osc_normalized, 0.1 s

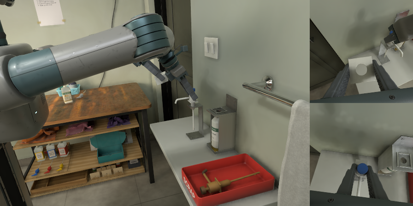R 738 47 204, 50 0 -87, 0 -100 0, 29. L 645 211 271, 66 -18 -73, -26 -97 0, 57. Base. Camera 391 -816 522, 18 92 -34, 97 -23 -9

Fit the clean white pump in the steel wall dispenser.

[0.003, 0.000, 0.138, 0.000, 0.000, 0.000, 0.99, 0.000, 0.000, 0.000, 0.000, 0.000, 0.000, 0.26, 0.000, 0.000, 0.000]
